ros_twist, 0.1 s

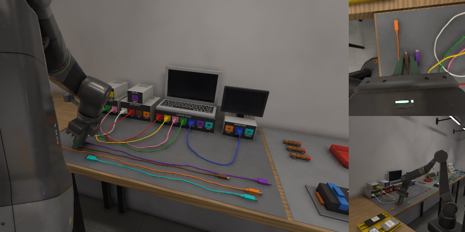R 341 339 16, -12 42 -90, 96 28 0, 17. Base. Camera 27 -227 392, 79 46 -40, 53 -85 6

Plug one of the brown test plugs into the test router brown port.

twist: {linear: {x: 0.000, y: 0.003, z: -0.004}, angular: {x: 0.03, y: 0.03, z: 0.00}}
gripper: {position: 0.017}
cmd_vel: {linear: {x: 0.000, y: 0.000}, angular: {z: 0.00}}
